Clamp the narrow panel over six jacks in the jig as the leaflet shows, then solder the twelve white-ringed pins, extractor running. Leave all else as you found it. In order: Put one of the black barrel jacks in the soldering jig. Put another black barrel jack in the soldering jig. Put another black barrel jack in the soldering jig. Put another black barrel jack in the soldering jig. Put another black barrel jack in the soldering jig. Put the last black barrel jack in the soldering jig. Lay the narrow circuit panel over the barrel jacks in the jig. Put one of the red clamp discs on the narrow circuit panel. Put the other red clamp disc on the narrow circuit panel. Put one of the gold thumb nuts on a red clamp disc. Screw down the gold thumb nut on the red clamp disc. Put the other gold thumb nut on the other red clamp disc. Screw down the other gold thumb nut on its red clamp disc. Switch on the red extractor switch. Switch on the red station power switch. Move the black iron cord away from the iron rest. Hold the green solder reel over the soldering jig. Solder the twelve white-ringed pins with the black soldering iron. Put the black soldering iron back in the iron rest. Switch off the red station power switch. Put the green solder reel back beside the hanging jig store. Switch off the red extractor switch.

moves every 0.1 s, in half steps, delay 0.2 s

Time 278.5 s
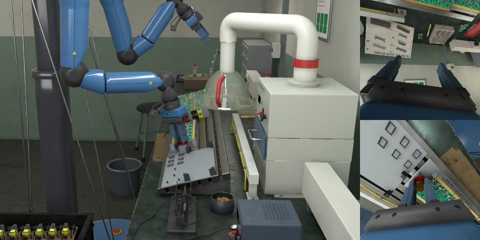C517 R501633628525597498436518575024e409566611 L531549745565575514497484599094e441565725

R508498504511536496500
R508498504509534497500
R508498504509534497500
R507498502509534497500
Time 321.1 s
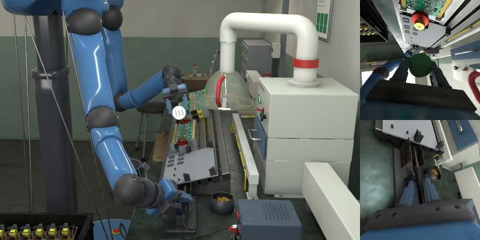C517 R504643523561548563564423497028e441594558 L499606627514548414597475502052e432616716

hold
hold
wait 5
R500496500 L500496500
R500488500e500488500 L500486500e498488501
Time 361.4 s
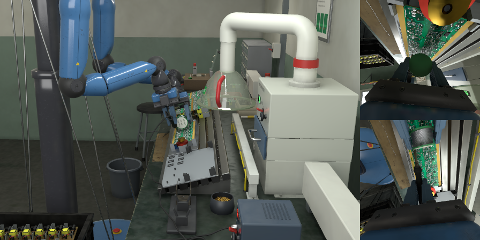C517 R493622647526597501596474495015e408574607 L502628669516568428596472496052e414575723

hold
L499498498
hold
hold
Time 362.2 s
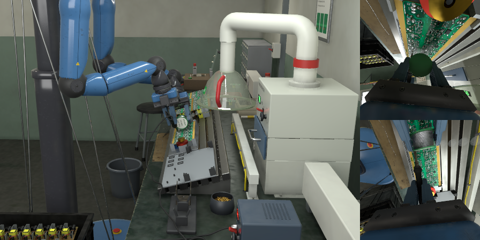C517 R493622647526597501596474495015e408574607 L502628668516568428596472496052e414575723

hold
hold
hold
hold
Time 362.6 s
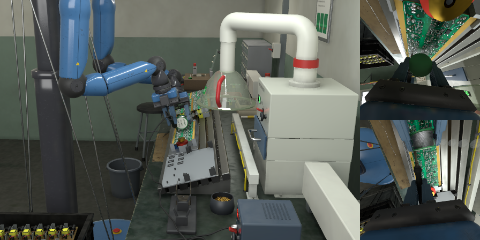C517 R493622647526597501596474495015e408574607 L502628668516568428596472496052e414575723

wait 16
R497494499 L499496504
R496486495 L498492507
R496488484 L496488501
R496494472 L496488489
R496496461 L495492470
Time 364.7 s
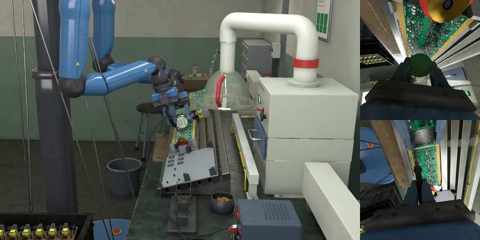C517 R492620646526596500596474495015e407574607 L501627669517568428596472496052e413575723

R497498456 L497496456
R499504467 L498500458
R502508482 L500504470
R502510495 L501506485
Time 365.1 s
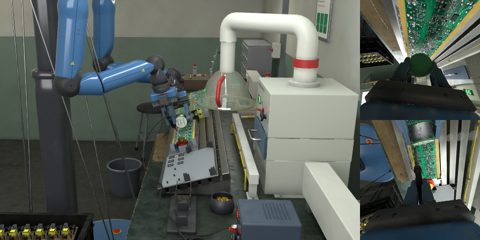C517 R491620638526597501596474495015e403573607 L501626662516568428596472496052e415575723

R502510499 L503508497
hold
R500502500
hold
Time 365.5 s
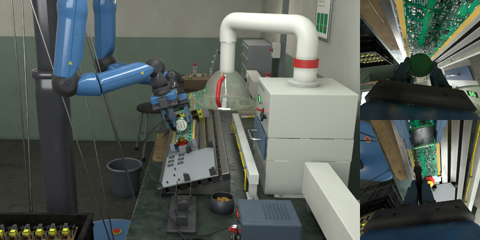C517 R492622636526597501596474495015e403573607 L501628659516568428596472496052e416575723

hold
L500500500
hold
hold
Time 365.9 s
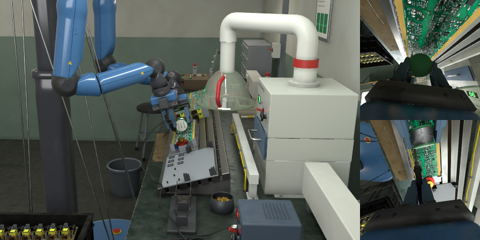C517 R492622636526596501596474495015e403573607 L501628659516568428596472496052e416575723

hold
L499498498
L499496496
L501498496
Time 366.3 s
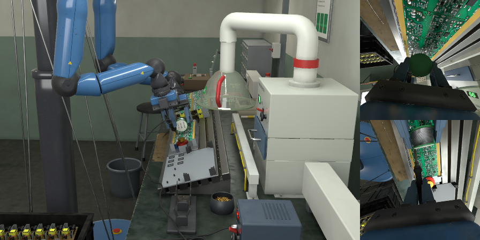C517 R492622636526596501596474495015e403573607 L501628659516568428596472496052e416575723

L501498496
L499498496
L499498498
hold
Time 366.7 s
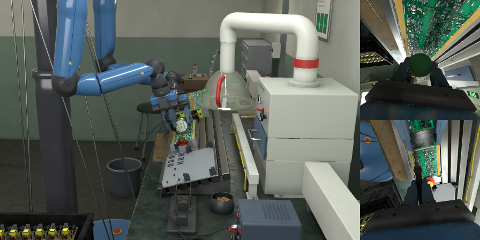C517 R492622636526596501596474495015e403573607 L501628658517568428596472496052e416575723

hold
hold
hold
hold
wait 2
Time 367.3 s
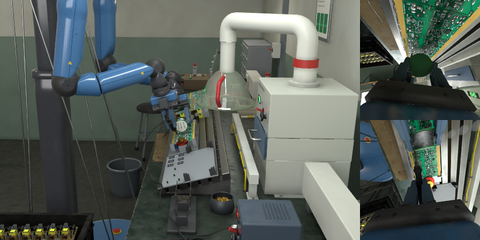C517 R492622636526596501596474495015e403573607 L501628658516568428596472496052e416575723

hold
hold
hold
hold
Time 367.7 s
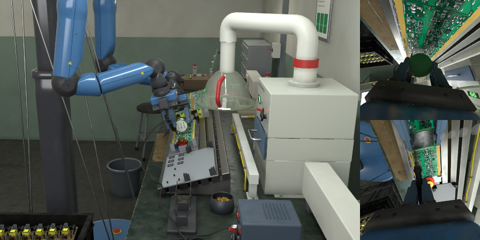C517 R492622636526596501596474495015e403573607 L501628658516568428596472496052e416575723

hold
hold
hold
hold
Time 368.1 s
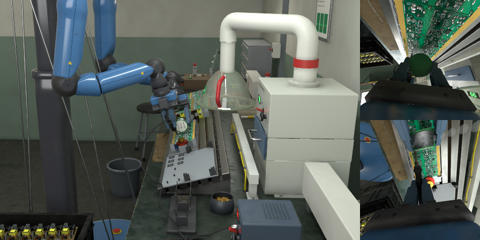C517 R492622636526596501596474495015e403573607 L501628658516568428596472496052e416575723

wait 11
R499496498 L499496504
R496492499 L499496509
R492494501 L495494508
R490502502 L489496504
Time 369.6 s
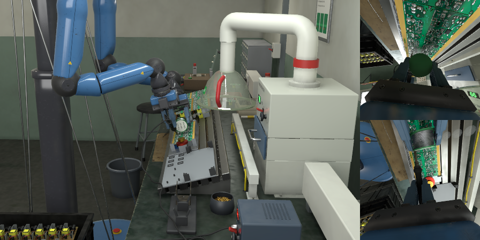C517 R492621636526597500596474495015e402573607 L501628658516568428596472496052e416575723

R494506500 L490502502
R500508500 L497506499
hold
hold
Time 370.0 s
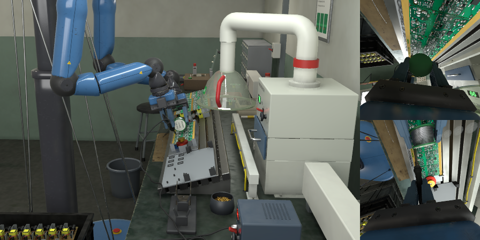C517 R490622636526597500596474495015e402573606 L499628659516568428596472496052e414575724

hold
hold
hold
hold
